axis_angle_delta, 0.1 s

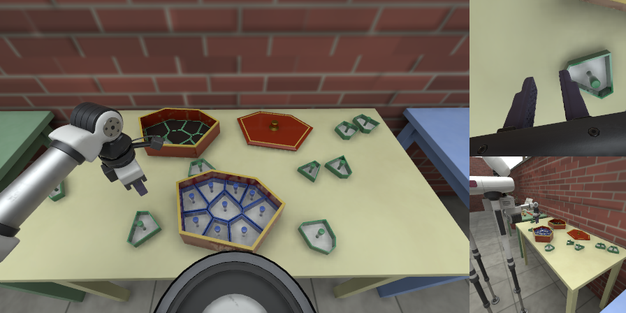R 551 255 99, 1 0 -100, -79 -61 0, 28. Base. Head 0 50. Camera 247 0 583, 65 0 -76, 0 -100 0

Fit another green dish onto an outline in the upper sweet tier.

position: -5.3 -0.3 -1.1; rotation: -0.03 0.08 -1.00 6.7
base: 0.0 0.0 0.0
